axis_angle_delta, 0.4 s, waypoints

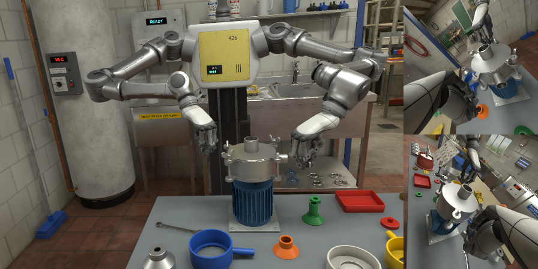R 556 -57 239, 0 0 -100, 76 65 0, 10, tips 16 36 134, 26 63 136, 6 61 135, -11 46 60. L 674 230 238, 0 -1 -100, -31 95 0, 9, tips 16 -37 134, 25 -60 135, 6 -64 135, -11 -46 60. Base. Camera 1456 41 602, -94 -12 -32, -10 99 -7

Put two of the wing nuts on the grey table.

right position: 0.7 -3.8 -9.4; rotation: -0.01 0.03 1.00 3.8; gripper: 0.0; thumb: 0.1 1.6 -0.5; index: -0.2 -1.1 -0.4; middle: 0.0 -0.4 -0.2; ring: 0.0 0.0 0.0
left position: 0.7 2.8 -9.9; rotation: 0.01 -0.01 -1.00 13.9; gripper: 0.0; thumb: 0.0 -1.5 -0.4; index: -0.1 0.6 -0.2; middle: 0.0 0.8 -0.4; ring: 0.0 0.0 0.0
base: 0.0 0.0 0.0
